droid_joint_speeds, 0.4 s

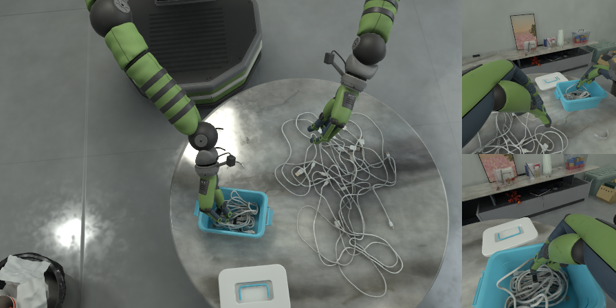R joints -10 92 23 41 71 -34 -48, 900 114 558, 35 48 -81, 80 -59 0, 0, tips 17 40 145, 14 48 145, 7 34 70. L joints 67 68 73 92 111 -25 -169, 730 353 699, 16 -50 -85, -97 9 -23, 8, tips 17 -25 146, 15 -63 144, 6 -34 82. Torso joints 274. Camera 1185 122 1777, -36 1 -93, 9 100 -3

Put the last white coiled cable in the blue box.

[-0.02, 0.19, 0.03, -0.28, 0.08, 0.03, -0.14, 1.00, 0.000, 0.000, 0.000, 0.000, 0.000, 0.000, 0.000, 0.000, 0.000, 0.00, 0.00, 0.00, 0.00, 0.00, 0.00, 0.00, 0.93, 0.000, 0.000, 0.000, 0.000, 0.000, 0.000, 0.000, 0.000, 0.000, 0.000]
